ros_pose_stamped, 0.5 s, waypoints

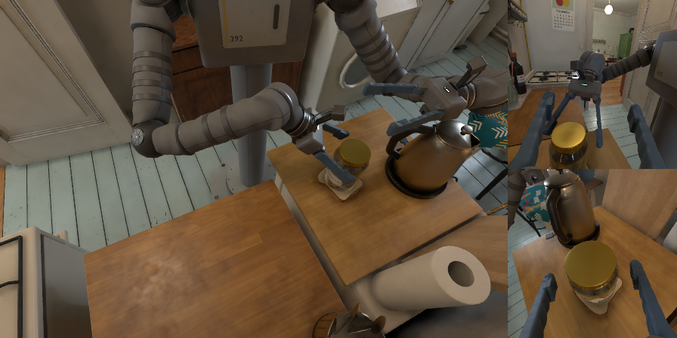R 442 196 152, 15 76 -63, 98 -19 0, 124. L 398 252 275, 1 -100 -7, -99 -1 -10, 124. Camera 781 -80 700, -51 6 -86, 11 99 0
right_pose: {position: {x: 0.4416, y: 0.1955, z: 0.1523}, orientation: {x: -0.698, y: -0.573, z: -0.333, w: 0.272}}
right_gripper: {position: 0.1239}
left_pose: {position: {x: 0.3977, y: 0.2516, z: 0.2747}, orientation: {x: 0.493, y: -0.540, z: 0.510, w: 0.453}}
left_gripper: {position: 0.1240}

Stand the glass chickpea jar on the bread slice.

right_pose: {position: {x: 0.4303, y: 0.1388, z: 0.2242}, orientation: {x: -0.698, y: -0.574, z: -0.331, w: 0.271}}
right_gripper: {position: 0.1240}
left_pose: {position: {x: 0.3976, y: 0.2514, z: 0.2747}, orientation: {x: 0.493, y: -0.540, z: 0.510, w: 0.453}}
